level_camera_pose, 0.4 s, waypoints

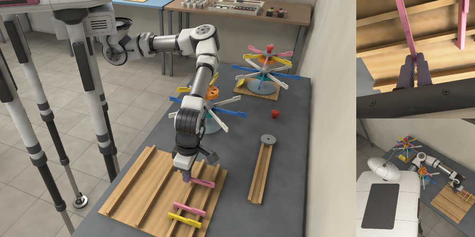R 24 668 563, 0 100 0, -37 0 -93, 7. Base. Camera 1538, 0 61 79, 100 1 0
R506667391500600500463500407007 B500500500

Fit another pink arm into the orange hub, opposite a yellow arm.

R517647419499600500475500403000
